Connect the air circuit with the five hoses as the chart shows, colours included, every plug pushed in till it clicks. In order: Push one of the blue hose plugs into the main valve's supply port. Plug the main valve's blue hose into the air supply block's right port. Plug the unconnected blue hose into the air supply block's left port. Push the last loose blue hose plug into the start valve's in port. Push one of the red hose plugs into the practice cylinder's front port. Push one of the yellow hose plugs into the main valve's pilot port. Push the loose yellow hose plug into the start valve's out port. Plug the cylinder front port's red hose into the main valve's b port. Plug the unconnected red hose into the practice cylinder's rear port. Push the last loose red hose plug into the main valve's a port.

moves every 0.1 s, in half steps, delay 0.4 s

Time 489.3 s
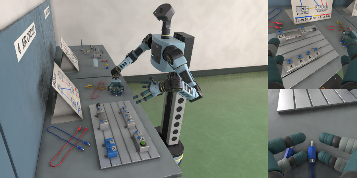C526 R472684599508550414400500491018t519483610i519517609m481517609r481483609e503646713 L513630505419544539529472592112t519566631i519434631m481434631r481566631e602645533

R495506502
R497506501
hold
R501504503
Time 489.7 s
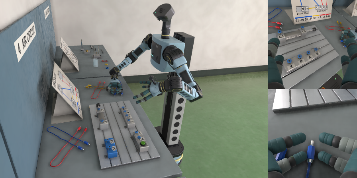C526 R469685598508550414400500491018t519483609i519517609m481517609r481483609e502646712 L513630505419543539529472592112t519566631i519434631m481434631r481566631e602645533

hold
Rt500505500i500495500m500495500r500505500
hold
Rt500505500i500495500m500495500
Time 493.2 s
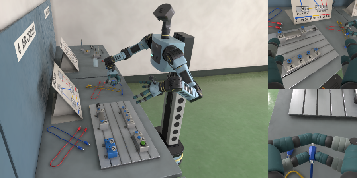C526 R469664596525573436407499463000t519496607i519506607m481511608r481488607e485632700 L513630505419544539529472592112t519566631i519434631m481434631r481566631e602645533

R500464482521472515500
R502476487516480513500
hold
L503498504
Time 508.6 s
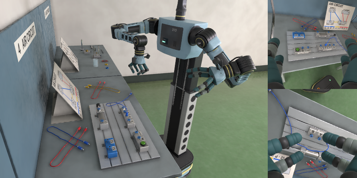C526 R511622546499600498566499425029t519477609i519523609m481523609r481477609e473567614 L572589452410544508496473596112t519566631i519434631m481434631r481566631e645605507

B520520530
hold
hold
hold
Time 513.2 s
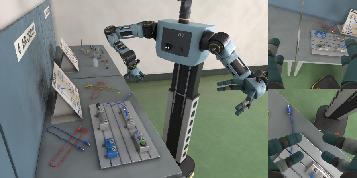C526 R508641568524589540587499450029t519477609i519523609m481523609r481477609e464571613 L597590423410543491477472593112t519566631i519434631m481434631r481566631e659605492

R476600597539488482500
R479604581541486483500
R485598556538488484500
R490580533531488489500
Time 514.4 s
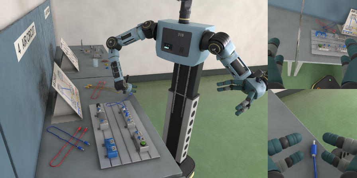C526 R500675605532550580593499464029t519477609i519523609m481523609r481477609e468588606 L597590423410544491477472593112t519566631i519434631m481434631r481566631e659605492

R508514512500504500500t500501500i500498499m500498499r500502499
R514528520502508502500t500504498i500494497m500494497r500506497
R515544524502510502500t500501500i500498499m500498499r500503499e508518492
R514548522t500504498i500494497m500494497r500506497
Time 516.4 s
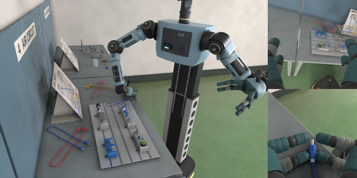C526 R502686609535550579591500459006t519489609i519512609m481513609r481487609e471593604 L597591423410543491477472593112t519566631i519434631m481434631r481566631e659605492

Rt500504495i500493493m500492495r500509495
Rt500507492i500488488m500487490r500514490
Rt500508492m500486489r500514489
Rt500507494
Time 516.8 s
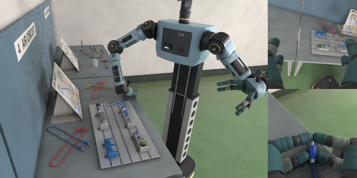C526 R502686609535550579591500459000t519495608i519506608m481512608r481488608e471593604 L597591423410543491477472593112t519566631i519434631m481434631r481566631e659605492

Ri500489491m500487490r500513490
hold
R502490502498502502500
R500470500491504504500
R500440492482506508500
R498410475473508512500
R496396456468510515500
R492394437467512517500
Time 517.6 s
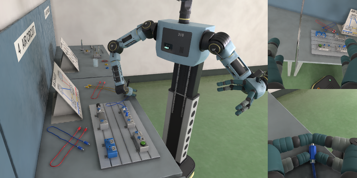C526 R502684609535552578591501458000t519495607i519505607m481512607r481489608e470592605 L597591423410544491477472593112t519566631i519434631m481434631r481566631e659605492

R488406419467512517500
R483418404470512516500
R481430395470510516500
R478440388472510516500
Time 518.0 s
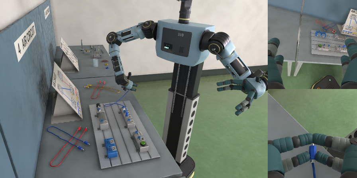C526 R502669602534567566589501454000t519495607i519505607m481512607r481489608e468578618 L597590423410543491477472593112t519566631i519434631m481434631r481566631e659605492

R479450386472510516500
R481458387474508515500e482492461
R486470411481506512500
R490482444488504508500
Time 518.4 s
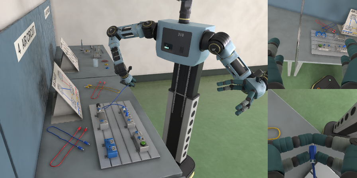C526 R499658587531580552586500449000t519495607i519505607m481512607r481489608e468573621 L597590423410543491477472593112t519566631i519434631m481434631r481566631e659605492

hold
hold
hold
hold
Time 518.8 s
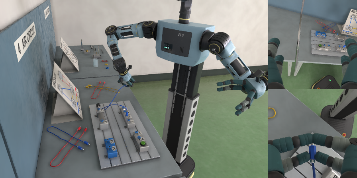C526 R495651569525588539584501445000t519495607i519505607m481512607r481489608e465571615 L597591423410544491477472593112t519566631i519434631m481434631r481566631e659605492

hold
B502503500
R502500502 B508510500
B513517501
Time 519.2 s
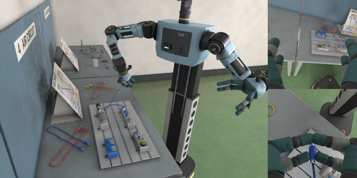C526 R495651568525589538583500445000t519495607i519505607m481512607r481489608e465571615 L597590423410544491477472593112t519566631i519434631m481434631r481566631e659605492

B513517501
B507510500
hold
hold
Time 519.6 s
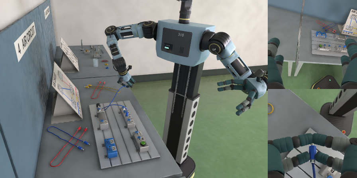C526 R495651566525589538583500445000t519495607i519505607m481512607r481489608e465571613 L597590421410544491477472593112t519566631i519434631m481434631r481566631e659605490

hold
hold
hold
hold
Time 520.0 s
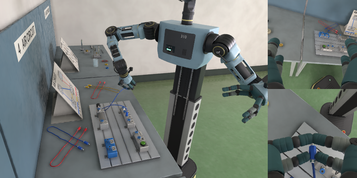C526 R497651560525589538583501445000t519495607i519505607m481512607r481489608e466571608 L599591415410543491477472593112t519566631i519434631m481434631r481566631e660606485

hold
hold
hold
hold
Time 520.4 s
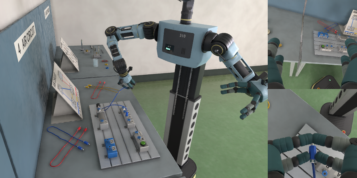C526 R496651561525589538583500445000t519495607i519505607m481512607r481489608e466571607 L598590416410544491477472593112t519566631i519434631m481434631r481566631e660605485

hold
hold
hold
R494492464493502505500
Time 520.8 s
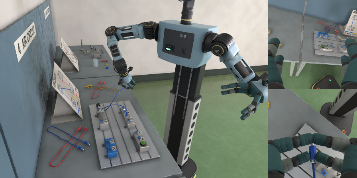C526 R496651561525589538583500445000t519495607i519505607m481512607r481489608e466571607 L598590416410543491477472593112t519566631i519434631m481434631r481566631e660605485

R486484425485504511500
R480480389478508515500
R478482374476508517500
R477484369476508517500
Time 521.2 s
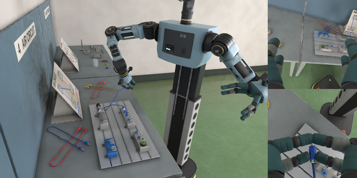C526 R496651559525589538583500444000t519495607i519505607m481512607r481489608e466571607 L598591415410544491477472593112t519566631i519434631m481434631r481566631e660605485

R477488369476508517500
R477490369476508517500e494502417
R475494369475508519500
R475498367475508519500
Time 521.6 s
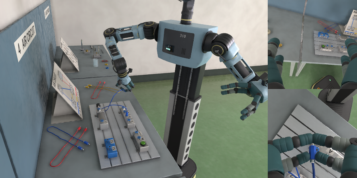C526 R492648539518595526581501441000t519495607i519505607m481512607r481489608e463573596 L598591415410544491477472593112t519566631i519434631m481434631r481566631e660605485

R475502367475508519500
R475506367475508521500
R475510369473508520500
R475514369472508522500
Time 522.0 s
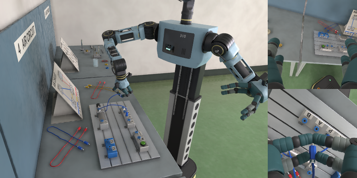C526 R488647519510598514578501438000t519495607i519505607m481512607r481489608e463574585 L598590415410544491477472593112t519566631i519434631m481434631r481566631e660605485

R474518371472510522500
R474522371472510524500
R474526373471510526500e544512416
R473532375469510530500
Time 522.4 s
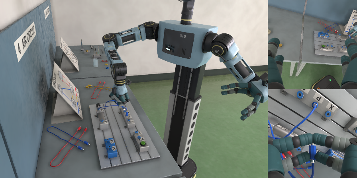C526 R483649493499600499575501434000t519495607i519505607m481512607r481489608e466576567 L598591415410544491477472593112t519566631i519434631m481434631r481566631e660605485

R474538379468512534500
R477546394465512535500
R481550414465512535500
R486548444468510532500
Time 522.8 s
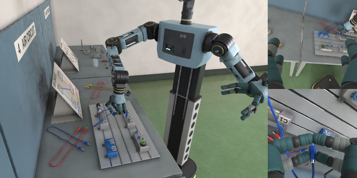C526 R479653474487598487571501430000t519495607i519505607m481512607r481489608e472579556 L598591415410544491477472593112t519566631i519434631m481434631r481566631e660605485

R491540467475508527500
R495526487483504519500
hold
hold
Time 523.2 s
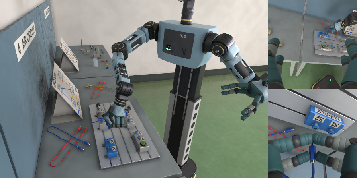C526 R475661454465589471565500424000t519495607i519505607m481512607r481489608e484584542 L598591415410544491477472593112t519566631i519434631m481434631r481566631e660606485

R499500504498500502500
hold
hold
hold
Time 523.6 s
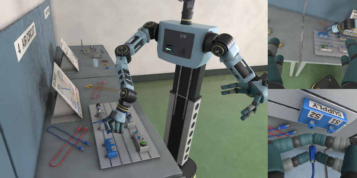C526 R474665452458584466564500423000t519495607i519505607m481512607r481489608e487587540 L598591415410544491477472593112t519566631i519434631m481434631r481566631e660606485

hold
hold
R499508504
R497518503
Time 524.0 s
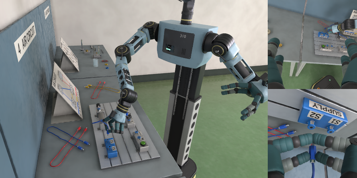C526 R474665452457583465564500423000t519495607i519505607m481512607r481489608e487587541 L598591415410543491477472593112t519566631i519434631m481434631r481566631e660606485

R497528505
R499530504498500500500
R499526504
R499520504
R499514504
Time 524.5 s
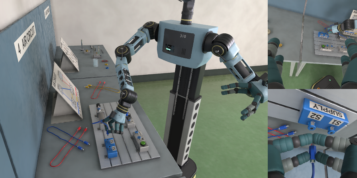C526 R474666452457583465563500423000t519495607i519505607m481512607r481489608e487587541 L598591415410543491477472593112t519566631i519434631m481434631r481566631e660606485

R501512504
R502510502
R502510502
hold
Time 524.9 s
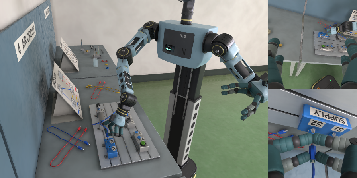C526 R473671452457583465563500423000t519495607i519505607m481512607r481489608e490590540 L598591415410544491477472593112t519566631i519434631m481434631r481566631e660606485

hold
hold
hold
R498510502t500507494i500488490m500486489r500514489
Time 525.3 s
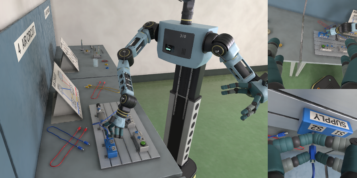C526 R473673452457583465563500423000t519495607i519505607m481512607r481489607e491591540 L598591415410543491477472593112t519566631i519434631m481434631r481566631e660606485

R498518502t500508493i500487489m500485488r500515488
R498524502
R498528502r500515488
R496530501
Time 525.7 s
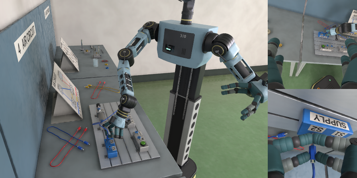C526 R473673453457583464563499423000t519495607i519505607m481512607r481489607e491591540 L598591415410543491477472593112t519566631i519434631m481434631r481566631e660606485

R494530501
R496524501
Rm500486491
R499512504r500514492
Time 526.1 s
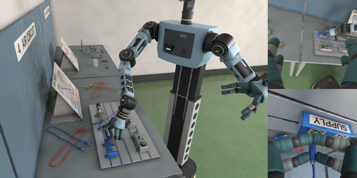C526 R473676452457583464563499423000t519495607i519505607m481511606r481489606e495593538 L599590416410543491477472593112t519566631i519434631m481434631r481566631e660605485

R501502504r500514492
R501496504
R501492506
R501492506r500515490
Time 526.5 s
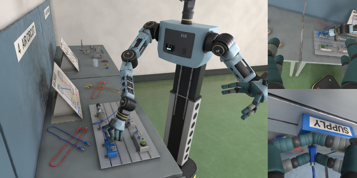C526 R473677452457583464564499423000t519495607i519505607m481511604r481489604e496593538 L599590416410543491477472593112t519566631i519434631m481434631r481566631e660605485

hold
Rm500485489
hold
hold
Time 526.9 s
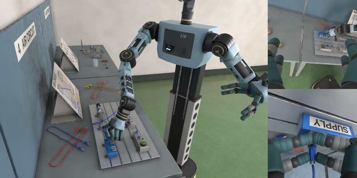C526 R473676452457583464564499423000t519495607i519505607m481511606r481489606e493593539 L598591415410544491477472593112t519566631i519434631m481434631r481566631e660606485

hold
Rt500503496i500493493m500489492r500510492
Rt500494500i500504499m500498498r500501498
Rt500489502i500512502m500505501r500494501
Rt500489503i500512503m500506502r500493502
Rt500492502m500506502r500493502
R502498502r500497501
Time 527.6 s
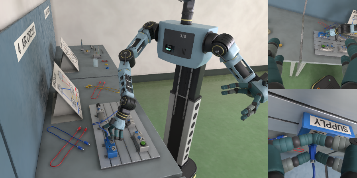C526 R473676452457583465563500423000t519495606i519505606m481512607r481489607e493592539 L598591415410543491477472593112t519566631i519434631m481434631r481566631e660606485

Rm500501500
R503494503
R508470512502506498500e481480502
R513440524503514495500
